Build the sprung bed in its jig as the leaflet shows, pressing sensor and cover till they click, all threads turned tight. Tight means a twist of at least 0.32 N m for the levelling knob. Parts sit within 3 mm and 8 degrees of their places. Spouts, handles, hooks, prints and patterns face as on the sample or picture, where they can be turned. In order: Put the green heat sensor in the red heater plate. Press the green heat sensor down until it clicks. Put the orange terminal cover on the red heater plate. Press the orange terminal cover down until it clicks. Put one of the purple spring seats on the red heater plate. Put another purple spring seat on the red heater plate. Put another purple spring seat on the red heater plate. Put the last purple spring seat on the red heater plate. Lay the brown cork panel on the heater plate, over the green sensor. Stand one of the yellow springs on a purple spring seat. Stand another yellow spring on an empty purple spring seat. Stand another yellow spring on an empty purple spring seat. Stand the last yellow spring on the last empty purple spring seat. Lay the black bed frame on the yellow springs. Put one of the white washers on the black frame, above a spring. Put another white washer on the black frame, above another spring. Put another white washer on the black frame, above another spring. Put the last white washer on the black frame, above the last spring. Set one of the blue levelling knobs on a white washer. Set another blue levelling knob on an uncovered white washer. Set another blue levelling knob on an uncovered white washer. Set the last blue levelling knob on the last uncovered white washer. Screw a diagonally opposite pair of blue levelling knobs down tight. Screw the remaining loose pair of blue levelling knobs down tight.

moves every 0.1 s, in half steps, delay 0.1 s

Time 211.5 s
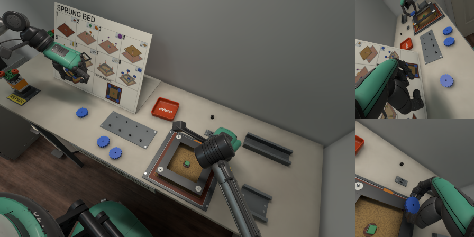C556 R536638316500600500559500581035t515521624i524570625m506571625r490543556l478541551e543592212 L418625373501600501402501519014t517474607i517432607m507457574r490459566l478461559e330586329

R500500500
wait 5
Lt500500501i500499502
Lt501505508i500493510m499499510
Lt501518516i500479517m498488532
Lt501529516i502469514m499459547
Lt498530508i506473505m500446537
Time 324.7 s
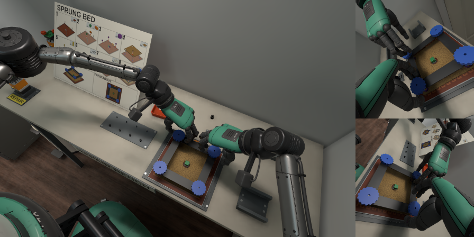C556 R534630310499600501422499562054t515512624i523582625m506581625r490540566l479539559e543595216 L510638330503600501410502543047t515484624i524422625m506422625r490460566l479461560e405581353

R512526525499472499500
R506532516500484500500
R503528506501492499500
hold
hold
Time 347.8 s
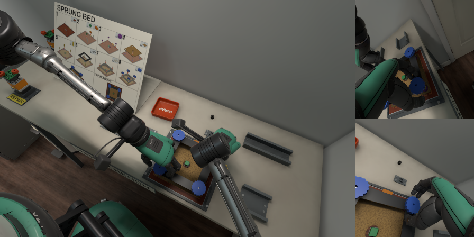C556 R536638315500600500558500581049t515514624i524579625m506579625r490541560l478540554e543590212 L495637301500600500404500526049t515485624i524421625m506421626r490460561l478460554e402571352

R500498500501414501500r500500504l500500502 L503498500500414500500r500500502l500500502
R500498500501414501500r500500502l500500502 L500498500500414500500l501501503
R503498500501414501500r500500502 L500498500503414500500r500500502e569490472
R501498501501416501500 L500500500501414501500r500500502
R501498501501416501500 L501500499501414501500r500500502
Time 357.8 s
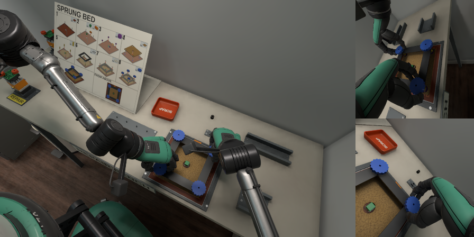C556 R536638315499600500522500598035t515521624i524571625m507572625r490540561l479540555e543587206 L495638301500600500401500487035t515478624i524428625m506429625r490460560l479460554e406570351

R500498500499582499500 L500500500500582500500r500499498l500500498
R500498500499580499500r500501498l500501498e498494557 L499500501497578500500
R500500500499580499500 L499498501497578500500
R500500500500580500500t501511498i499495499m500494499r500501499 L499498501500578500500t500489498i499506499m500506498l500499499
R500500500499566501500t500504500i500498500m500498500r500500501l500500501 L500500500500566500500t500496500i500502500m500502500l500499500
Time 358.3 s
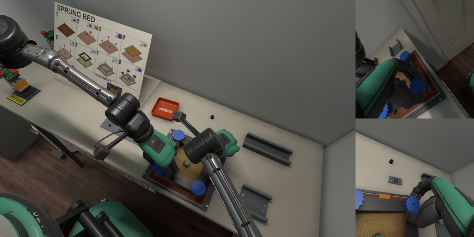C556 R536638315500600501582500557035t515522624i524571626m506572625r490541557l478541552e543586218 L495637301501600500418500557035t515478624i524428625m506429625r491459557l479460552e402575353

R499500499497546500500t500499500i500501500m500501500l500499501 L499500499500548500500t500501500i500499500m500499500l500500501
R499500499497514500500i500502500m500502500e497494517 L499498499500516500500t500501500i500499500l500501501
R499500499499482499500t501499500i500502500m500502500 L499500499500482500500t500502500i500498500m500498500e489486502
R499498499500450500500t501498500i500502500m500502500 L497500500500450500500t500502500i500498500m500498500
R499498499500428500500t500495500i500507500m500505500r500500501l501500501 L499498499500428500500t500505500i500495500m500494500r500501502l501500501e479440498
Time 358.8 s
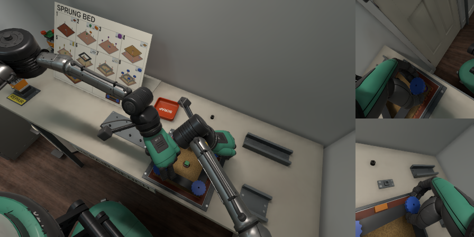C556 R536638315500600500595500533039t515519624i524573626m506574625r490541558l478540552e542586225 L495638301501600500436500577039t515480625i524426625m506427626r491459557l478460553e405581353

R500498497500420500500t500495500r500499504l501499502 L499498499500420500500t500505500r500501504l501501502
R501500499500420500500r500499504l501499505 L499498499500420500500l500501505e495462494
R500500500501420501500r500500504 L500500497500420500500e506492497
R500500500501416501500m500501500r499501503l500500503 L501500499500416500500r500500502
R500498500501414501500r500500502l500500502 L503498500500414500500l501500502
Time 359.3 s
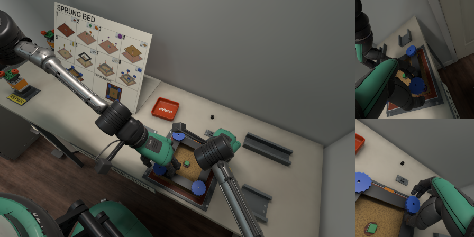C556 R536638315500600500552500585050t515514624i524579626m506579625r490540562l479539557e543586210 L495638301500600500402500519049t515485625i524421625m506421626r491460561l478461557e402571352

R501500499500414500500r500500502l500500502 L500500500500414500500r500500502
R503498500501414501500r500500502 L500498500500414500500r499500502e562490475
R503500500501416501500 L501500501501414501500r499500502l500499501
R501498501501416501500 L501500501501414501500r500500502
R499502499500414500500t500502500i500498500m500498500 L499502499501414501500t500498500i500502500m500502500e577502459
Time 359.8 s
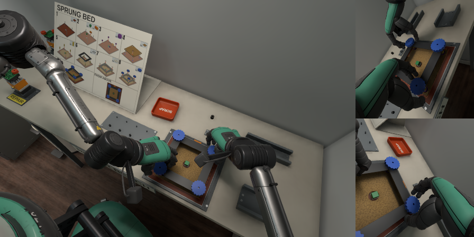C556 R536638315500600500477500597050t515514624i524580626m506579625r490541566l479539559e543587208 L495637301501600499417500445050t515486625i524421625m506421626r490460564l479461559e415569347

R500498500501414501500t500503500 L500500500501414501500t500496500
R499498501501416501500t500501500 L500500500501414501500t500499500i500501500
R499498501500428500500t500505500i500494500m500495500 L499500499500428503500t500495500i500505500m500506500e552516465
R499500501501446499500m500495500e494500549 L497500497500448503500t500495500i500505500
R500498500501470499500t500505500i500494500m500495500 L499500499501470501500i500505500m500506500
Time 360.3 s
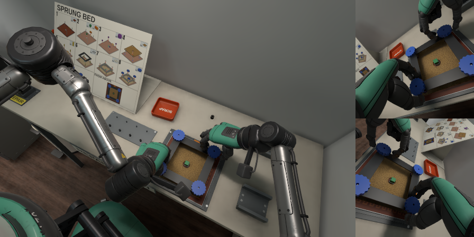C556 R536638315499600500417499556045t515517624i524576626m506576625r490541566l479539559e542592223 L495638301501600499476500403044t515483625i524424625m506424626r490460566l479461559e432572337

Rt500499500i500494500m500495500 Lt500500499i500505500m500506500
R499500499i500498500m500495500 Li500505500m500501500
Rt500502499i500497499m500499499 Lt501497500i500501500m500502499
Rt500509499i499495499m500498499r500500499l500500499 Lt501491499i499502499m500504498l500500499
R501500499500510500500t500512498i499494498m500496498r500500497l501500497 L499498499499510501500t501487498i499504499m500506498r500500497l500500497
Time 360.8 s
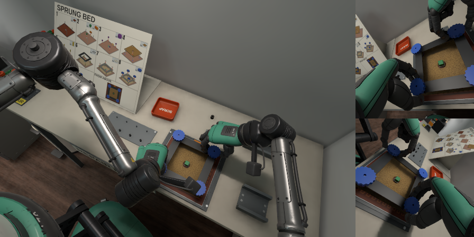C556 R536638315500600501411500545038t515518624i524571626m506570626r490541566l479539559e541591226 L495638301501600500489500401038t515482624i524429626m506429626r490460566l479461559e435573335

R501500499500522500500 L499498499500522500500
R500498500500546500500i499493499m500494499r500500497l501501497 L500498500500546500500t500489498i500505499r500500497l501500497
R500498500500570500500t502510499r500500497l501500497 L500498500500570500500r500500497l501499498e452482534
R499498499500582500500m500495499l500500498 L500498500500582500500l501499498
R499500499500584500500t502511498i499492498m500494498r500500497l500500498 L497498500499584499500i499505499r500500497l500500498
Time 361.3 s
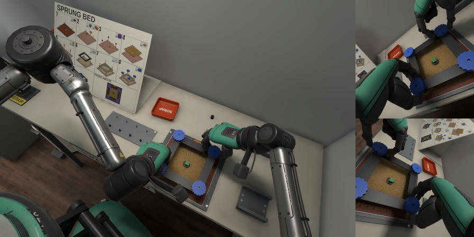C556 R536638315500600500429500571035t514520624i524571626m506570625r490541562l479540555e543591218 L495638301500600500458500409035t516479624i524429625m507429626r491460562l479460556e429571339

R499500499500586500500t502513498l500500498e502476449 L497498500499584499500t499488498i499506499m499507498l500500498e426496541
R499500499500586500500t502514497i499491498m500493498r500501497l500501498 L499498499500586500500t499487498i499507499m499508498r499499497l500500498
R499500499500584500500l500501498 L499498499500586500500t499485497i499508498l500499498
R499500499500584500500r500501498 L497498500497584500500e431506526
R499500499500586500500t503514497l500501499 L497500500497584500500t499486497m500509497r500499499l500499499
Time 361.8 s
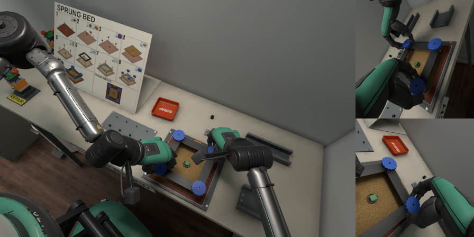C556 R536638315500600500499500600035t514521624i524570625m506570625r490541558l479540552e543586206 L495638301500600501406500465035t515479624i524429626m506429626r490460558l479459552e411570349

R499500499499586499500 L499500501499584499500r500499499l500499499
R499500499499584499500r499501499l500501499 L499500501499582499500
R499500499499580499500 L499498501499580501500
R499500499499580499500 L499498501499578501500t499486497r500498499
R497500500499582499500e494498571 L499498501497580500500
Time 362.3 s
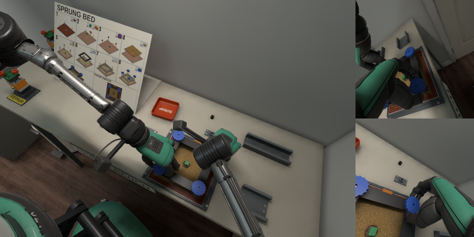C556 R536638315499600501568500573035t515521624i524571626m506570625r490542556l478542551e543585213 L495638301500600501408500539035t515479624i524429625m506429626r490459556l478458551e402572352

R497500500497574500500t501507499i499495499m500496499 L499498501497572500500t499493499i500504500m500504499r500499500
R497500500497556500500t499500500i500499500m500499500 L499498501497558500500t501500500i500500501m500501500r500501500
R499498499497530500500t500499500i500501500m500501500 L499498501499530501500t500501500i500499500m500499500
R499500499499500499500t501499500i500502500m500502500 L499500499499498501500t500502500i500499499m500499500r500501500e501492499
R497500500499466499500t501499500i500503500m500502500 L499500499501466501500t499502500i500499499m500498500
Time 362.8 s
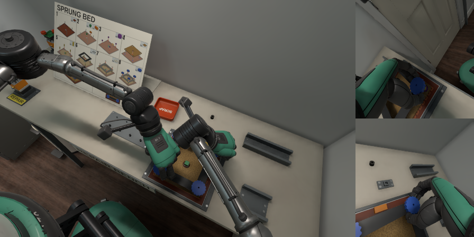C556 R537638315499600501596500527037t514519624i524571626m506571626r490542556l478542551e542585226 L495637301501600500441501581038t516480625i524427626m506427626r490458556l478458551e406583353

R499500499499436499500t501498500i500503500m500503500 L499498499501438501500t499503500i500498500m500498500
R499500499500422500500t500494500i500507500m500508500r500500503l500499503e510496434 L499498499500422500500t499505500i499493500m500493499r500501502l500501503
R500498497500420500500t500496500m500508500r500499504 L499498499500420500500i499493500m500495499r500501506e487448495
R500498497500420500500i500503500m500504500r501497504l501498506 L499500499500420500500i500496500r500501505l501502506e502480496
R500498500501418501500r500499505l500500504 L500500500500418500500t500501500i501500500l500501503
